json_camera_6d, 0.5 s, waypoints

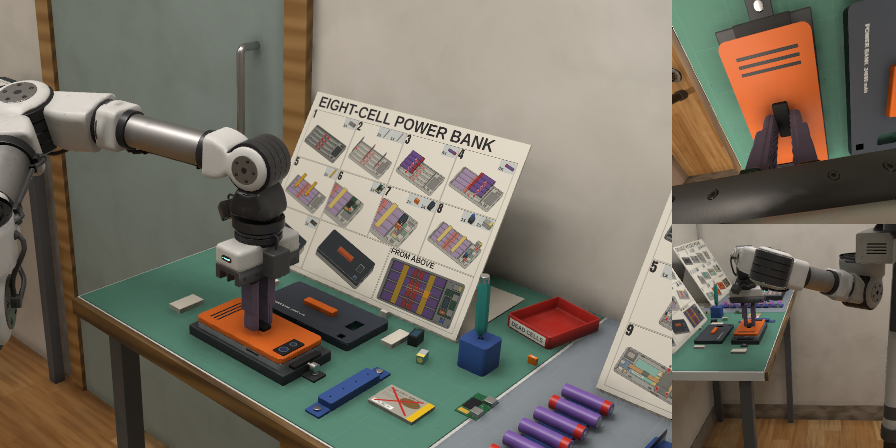R -107 129 1176, -4 93 38, 67 -26 70, 15. Base. Camera 1466, 3 -92 -38
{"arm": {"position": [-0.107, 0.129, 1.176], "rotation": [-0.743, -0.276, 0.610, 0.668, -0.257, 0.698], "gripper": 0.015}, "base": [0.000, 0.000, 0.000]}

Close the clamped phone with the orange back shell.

{"arm": {"position": [-0.107, 0.134, 1.178], "rotation": [-0.744, -0.275, 0.609, 0.668, -0.255, 0.699], "gripper": 0.000}, "base": [0.000, 0.000, 0.000]}
